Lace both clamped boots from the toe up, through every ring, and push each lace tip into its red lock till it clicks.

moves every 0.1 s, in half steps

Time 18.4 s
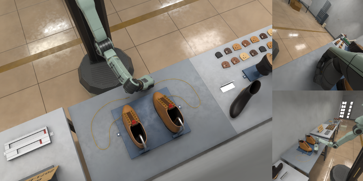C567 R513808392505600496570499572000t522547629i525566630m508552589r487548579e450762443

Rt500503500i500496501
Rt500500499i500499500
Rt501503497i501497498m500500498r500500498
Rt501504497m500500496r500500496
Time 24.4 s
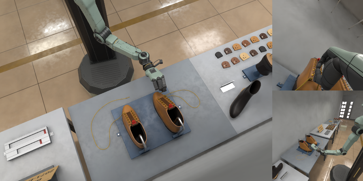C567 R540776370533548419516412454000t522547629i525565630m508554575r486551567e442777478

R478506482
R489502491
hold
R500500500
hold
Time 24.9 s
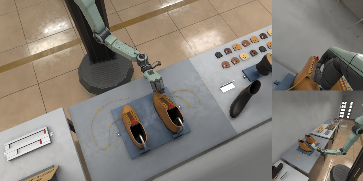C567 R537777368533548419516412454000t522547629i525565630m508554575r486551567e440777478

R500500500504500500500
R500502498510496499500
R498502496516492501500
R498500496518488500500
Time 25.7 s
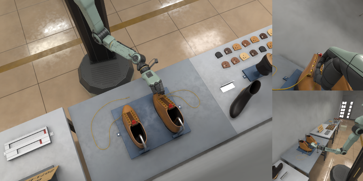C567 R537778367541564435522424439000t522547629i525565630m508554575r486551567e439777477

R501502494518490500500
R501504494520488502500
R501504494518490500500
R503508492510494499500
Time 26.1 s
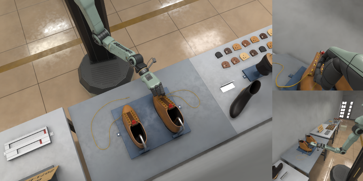C567 R538779366545573448528433431000t522547629i525565630m508554575r486551567e440776474

R503510494
R502506496
hold
hold
R500500500
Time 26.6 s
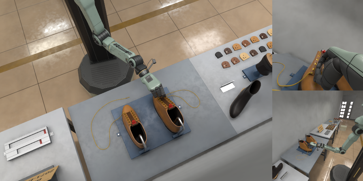C567 R538780365546573449529434431000t522547629i525565630m508554575r486551567e440776473

R500502498500502502500
R497502494
R496502494
R491502493500504502500
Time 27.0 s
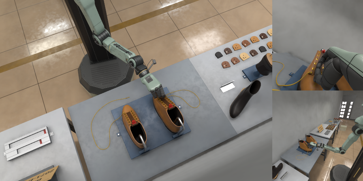C567 R538781364545573449529434430000t522547629i525565630m508554575r486551567e440776473

R491502493498506504500
R494502495497510508500
R496504494495514512500
R495504492493516515500
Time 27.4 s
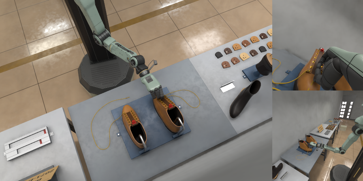C567 R536781363536575444527434430000t522547629i525565630m508554575r486551567e442776473

R496502494493516517500
R494500495495514514500
R494500497495512512500
R496500496497508508500
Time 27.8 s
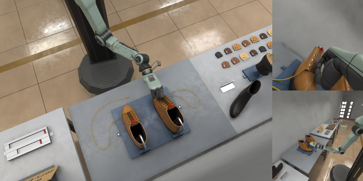C567 R534782361522575438527434430000t522547629i525564630m508554575r486551567e445775472

hold
R496500498
hold
hold
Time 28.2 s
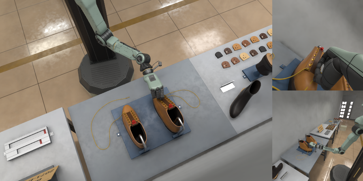C567 R534782361520575437527434430000t523547629i525563629m508554575r486551567e446774472

Rt500504497i500498499m500499503r500499503
Rt500499498i500503500m500498509r500499506
Rt499496499i499507501m500497510r500496509
Rt499495500i499507502m500500510r500497508
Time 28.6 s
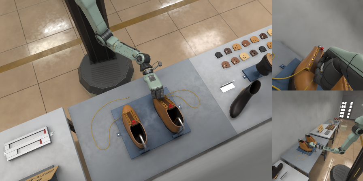C567 R534782361520575437527434430000t522545628i525566629m508551585r487548575e446775472

Ri499507503r500499507
R498498498i498506502m500500503
R496492504m500500502
R493486511502500498500i499504501
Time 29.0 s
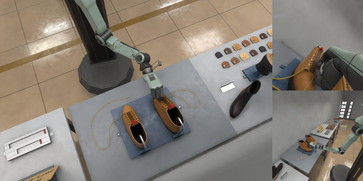C567 R533781362520575437527434430001t522542629i524572631m508552589r487548580e445775472

R487484511501496494500
R481486510501492490500i500499500
R474494500503488484500i500497500
R473500488502484478500
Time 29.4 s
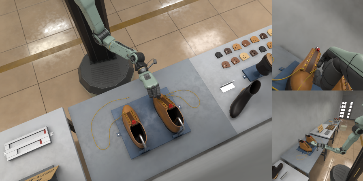C567 R529779363531574440525433430001t522542629i524572631m508552590r487548580e440776475

R479508484502486482500
R487510485501490488500i500499499
R495506490
R500502496500500498500
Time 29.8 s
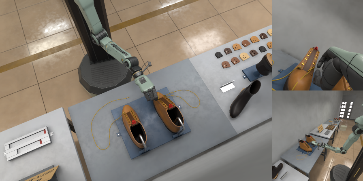C567 R527780360541571443524431432000t522542629i524570631m508552590r487548580e436777475

hold
hold
R501494506493494513500t501498500i500502500
R501488512486488523500
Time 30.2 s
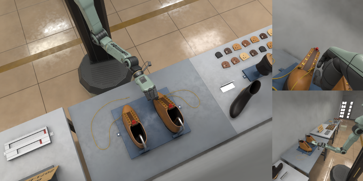C567 R527779361538572441530430435001t522541629i524571630m508552590r487548580e437777475

R501488514486486527500t500499500
R501492512486488527500
R505494508484488527500
R506498505484486527500
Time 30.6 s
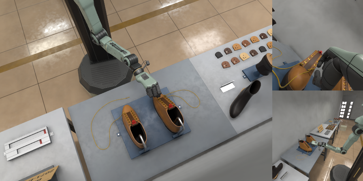C567 R528777363528571436551432447002t522541629i524572631m508552590r487548580e436777476

R506498503486486527500
R506498503486488527500
R508498503486488527500
R508500501486486527500
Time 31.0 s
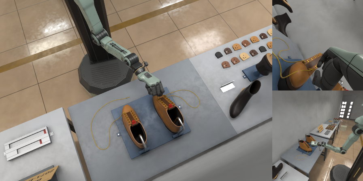C567 R529777364520569430569440460002t522541629i524572631m508552590r487548580e437777474

R508502501484486529500
R506504501486488527500
R504500502493492515500
hold
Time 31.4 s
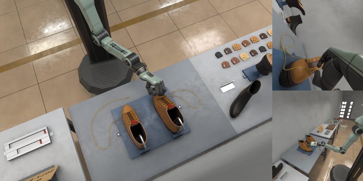C567 R530777364515566426581449470002t522541629i524572631m508552590r487548580e439776473

R500500500500500500500
hold
hold
R506510505500498498500
R513520509
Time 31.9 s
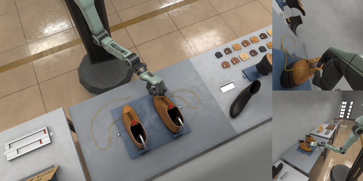C567 R531779365516566426581448471002t522541629i524572631m508552590r487548580e439776474

R514524505500498498500
R512522497
R505516490
R503512488
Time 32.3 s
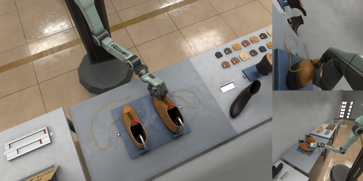C567 R533783364516566426580448471002t522541629i524572631m508552590r487548580e439776473

R501508490
R501506494
R502504496
hold
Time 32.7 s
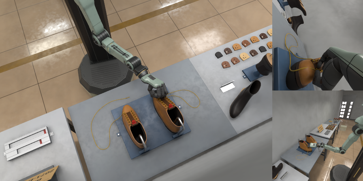C567 R533784363517565426580448472002t522541629i524572630m508552590r487548580e440776472

hold
R500504498t501502500i500499500
R500504500t500505500i500496500
hold
Rt500504500i500495500
Rt501503500i501496500
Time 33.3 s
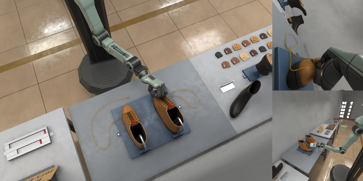C567 R533784363517566426580448472000t521545629i524568630m508552590r487548580e439776473

Rt501503500i500501500
Rt501503500i500501500
Rt500504500
R500500500
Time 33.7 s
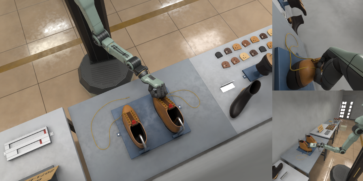C567 R533784363517566426580448471000t522549629i525568631m508552590r487548580e439776473

Rt501504500
Rt500495500
Rt500490500i499502500
Rt500489500i499503500
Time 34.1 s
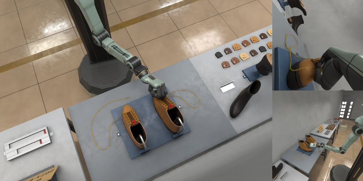C567 R533784363517566426580448471000t522546628i524569631m508552590r487548580e439776473

Rt501491500i500502500
hold
R498498502
R497494506500498500500t501498501
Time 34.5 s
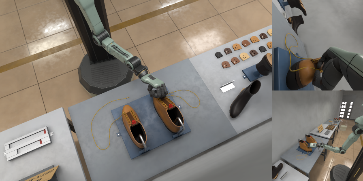C567 R533784363516566427580448471004t522539628i524571631m508552590r487548580e439776473

R495492506504490500500t500500501
R494494504506482501500t500503501
R496498502508476501500t500504500
R498498502510474501500
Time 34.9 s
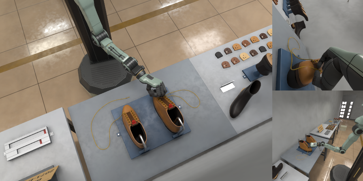C567 R532783364525569432584450479002t523540629i524571631m508552590r487548580e438776471

R496498500510472501500
R496500500510470501500
R498500498510470501500t499501500
R498502498512470501500
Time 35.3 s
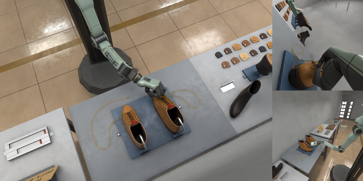C567 R532783365536573442587451493000t523542629i524571631m508552590r487548580e438774465

R498502500512470501500
R498502500512470501500
R498500498508478501500
R500500498504490502500
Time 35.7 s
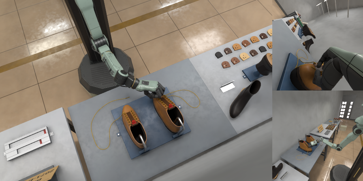C567 R532783365547578458587452510000t522542629i524571631m508552590r487548580e440771456

hold
hold
hold
R502504498500498496500
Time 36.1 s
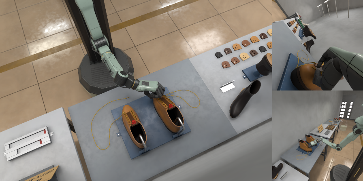C567 R532784366547578459587453510000t522542629i524571631m508552590r487548580e440771456

R504508496499498492500
R503510494
R504508496500498498500
R504504498
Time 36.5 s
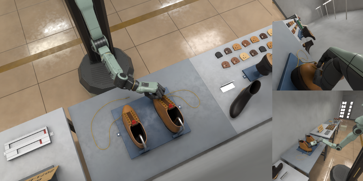C567 R533785365551576460585449512000t522543628i524571631m508552590r487548580e440771455

hold
hold
R502504500500502504500t500502501i500496500
R502502500501504508500t500504501i500495500
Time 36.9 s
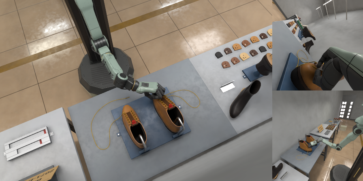C567 R533785365551576460586450512000t522543628i524571631m508552590r487548580e440770455

Ri500495500
R504502500t500504500i501495500
Rt500504500
Ri500496499
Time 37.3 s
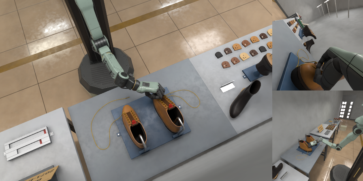C567 R533785365548578459587452510000t522547629i525564631m508552590r487548580e440770455

Rt501504500i501495498
Rt501504500
Rt500500499i500499499
Rt501503498i501496498m500500499r500500499
Rt501504498i501495497m500500498r500500498
Rt500501499i500498498
Rt500496499i499504499m499500500r500501500
Rt500493500i499508499r500500501
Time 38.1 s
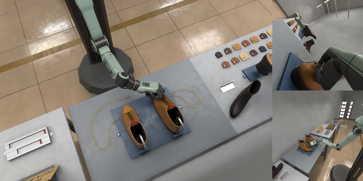C567 R534785365548578459587452510000t522548629i525564631m508552588r487548578e440770455

Rt501492501i499509500m500500501
Rt500492501i499505500
hold
Rt500495502
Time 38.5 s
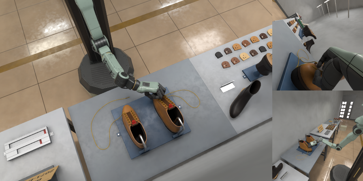C567 R534785365548578459587452510002t522541628i524571630m508552589r487548579e440770455

hold
R498498502i500501501
R497494506500502500500
R497492508498512498500
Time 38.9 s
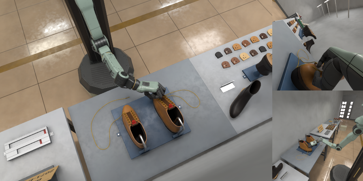C567 R533785365547578459587452510005t522538629i524572631m508552589r487548579e440771456

R499490506496522496500t500502500
R498492504496528496500t500503499
R498496500494532497500
R500498500494534497500
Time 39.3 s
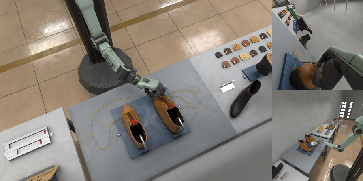C567 R532783366541576450587451496003t522540629i524572631m508552589r487548579e438774464

R500496500494534497500
R500496498494532495500
R500498498494530495500
R502496498494528497500
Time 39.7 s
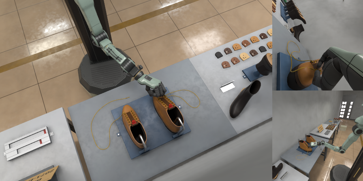C567 R532782365528572437581446475002t522540629i524572631m508552589r487548579e438776471

R502498500494526499500
R500498500494522499500
R500498500496514498500
hold
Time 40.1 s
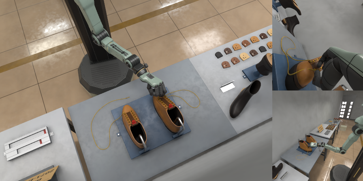C567 R532782364519569430575444465002t522540629i524572631m508552589r487548579e438776474

hold
hold
R504506498
R506510497
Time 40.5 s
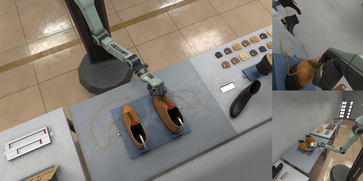C567 R532782364518569430575444464002t522540629i524572631m508552589r487548579e439776474

R506510496
R503508494
R501506494
R502506496
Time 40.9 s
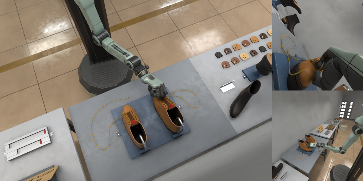C567 R533784363518569430575444464002t522541628i524572631m508552589r487548579e439776473

R502506496
hold
hold
hold
R502504496504502506500t501499502
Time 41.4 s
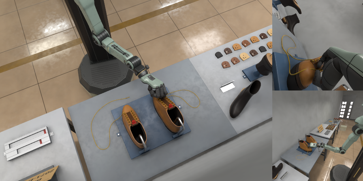C567 R533784363518569430575444464002t522541628i524572631m508552589r487548579e439776473

R502504496509506509500
R502504498506506505500
R502504498
hold
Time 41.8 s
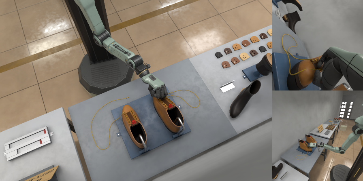C567 R533784363513573433576449460002t522541629i524572631m508552589r487548579e441775471

hold
Rt500502501i500496500
Rt500504500i500495500
Ri500495500
Rt500504500i500499500
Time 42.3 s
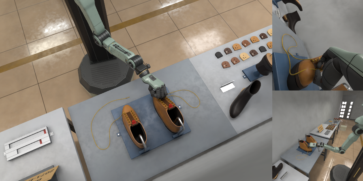C567 R533784363513573433576449460000t522544629i524569631m508552589r487548579e441775471

Rt501504500
hold
Rt501504500
Rt500504500
Rt500504500
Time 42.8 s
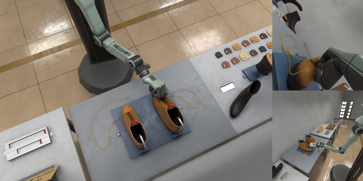C567 R533784363513573433576449460000t522549629i524569631m508552589r487548579e441775471

Rt500500499i500499499
Rt501502498i501496498m500500499r500500499
Rt501504497i501493497m500500496r500500496
R500502500t501506497i501492497
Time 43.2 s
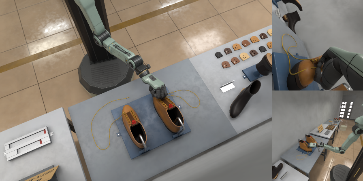C567 R533784363513573433576449460000t522550628i525567630m508552587r487548577e441775471

Rm500500496r500500496
Rm500500496r500500497
Rm500500496r500500497
Rm500500496r500501497
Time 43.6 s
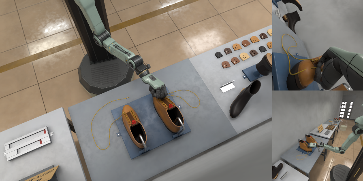C567 R533784363513573433576449460000t522550628i525567631m508552582r487548573e442775471

Rm500500496r500501497
Rm500500496r500501497
Rr500501497
Rm500501498
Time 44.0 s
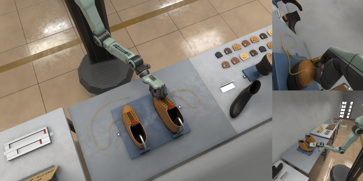C567 R533784363513573433576449460000t522550628i525567631m508553577r486550569e442775471

Rr500501498
Rm500502499r500502499
R500502502502502500500m500501499
R498498504502504498500
R500496504505510494500
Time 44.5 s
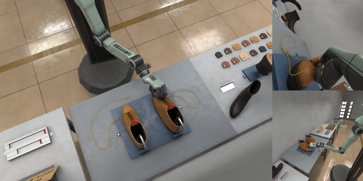C567 R533784363513573433574448457000t522550628i525567631m508554576r486552568e442775471

R504494502509520489500i501494497
R506492501509526487500t501503498i501496498
R506492499509526485500t500502499m500500501r500499501
R506494497509526483500t501503498
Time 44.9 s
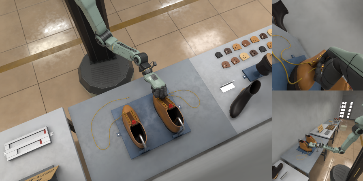C567 R534783363509577437559445441000t522550628i525567631m508554576r487551568e445775471

R504494498506526481500t501504498i501496498
R502494498504526480500i501495498
R502496498504526480500t501505497i501495497m500500499r500501499
R504496496502526480500t500505498
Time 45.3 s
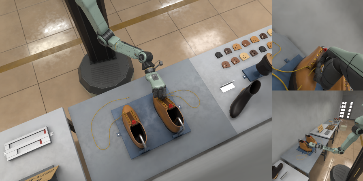C567 R534782363509578438536440429000t523550628i525566631m508554576r486552568e448773471

R504494496502526480500t500503498i500497498m500499502r500500501
R502496496500524480500m500499503r500498503
R499496494498524478500m500499504
R500496496499518484500r500499502
